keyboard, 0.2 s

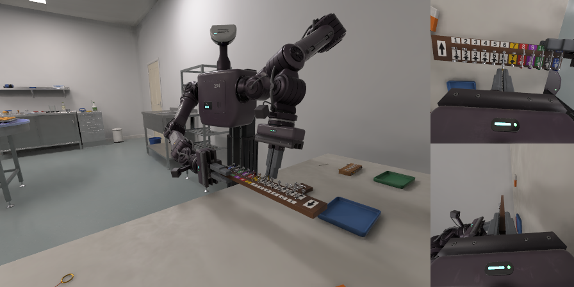R 26 211 510, 58 -1 -81, 4 100 2, 12. L 140 190 473, -17 98 -13, -58 0 81, 2. Camera 295, 0 23 97, 100 2 0

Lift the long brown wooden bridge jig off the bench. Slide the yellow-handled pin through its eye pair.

R> x12 L> d14 r1 w11 x2
